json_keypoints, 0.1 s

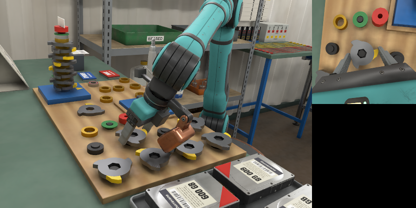R 623 478 901, 24 -38 -89, -85 -52 0, 81. Camera 833 1107 1255, -35 -86 -38, -93 35 8
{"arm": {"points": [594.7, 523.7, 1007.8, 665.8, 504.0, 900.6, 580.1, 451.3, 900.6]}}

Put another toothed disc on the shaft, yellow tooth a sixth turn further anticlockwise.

{"arm": {"points": [595.3, 523.7, 1017.1, 660.3, 500.3, 909.9, 586.8, 455.2, 909.8]}}
